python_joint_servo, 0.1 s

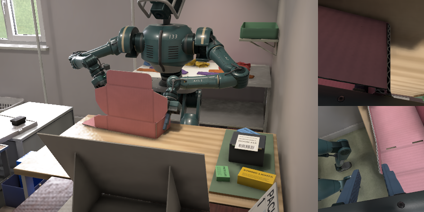R joints 26 68 -30 128 -85 70 -37, 353 -186 102, 7 60 -80, 99 -13 -1, 40. L joints 64 40 -86 115 31 -74 73, 496 112 29, 60 -8 -80, 14 99 0, 9. Torso joints 300. Base. Camera 1736 482 594, -90 -28 -34, -29 96 -2
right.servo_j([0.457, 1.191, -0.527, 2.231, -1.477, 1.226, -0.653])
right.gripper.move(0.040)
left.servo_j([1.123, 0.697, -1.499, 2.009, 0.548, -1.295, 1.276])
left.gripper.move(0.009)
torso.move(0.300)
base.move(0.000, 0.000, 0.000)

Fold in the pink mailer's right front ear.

right.servo_j([0.322, 1.283, -0.544, 2.384, -1.574, 1.097, -0.583])
left.servo_j([1.117, 0.696, -1.504, 2.009, 0.531, -1.292, 1.283])
left.gripper.move(0.000)
